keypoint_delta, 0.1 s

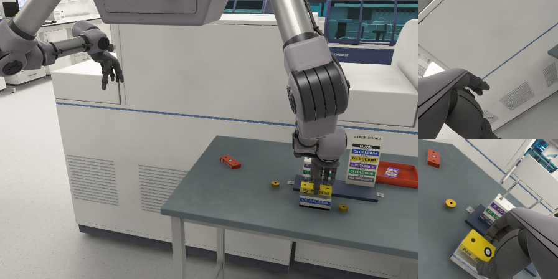R 319 562 982, 0 100 0, 23 0 97, 29, tips 15 26 124, 23 70 125, 5 70 125, -13 69 122, -32 65 109. L -373 339 1390, 0 100 0, -27 0 -96, 96, tips 15 12 123, 26 -105 124, 5 -106 125, -16 -106 122, -40 -102 103. Base. Camera 628, 0 38 92, 100 1 0

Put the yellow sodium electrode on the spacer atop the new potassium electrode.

R502471503503500515496500486t508551470i497468487m500481493r501490497l500499500 L500500500 B500500500
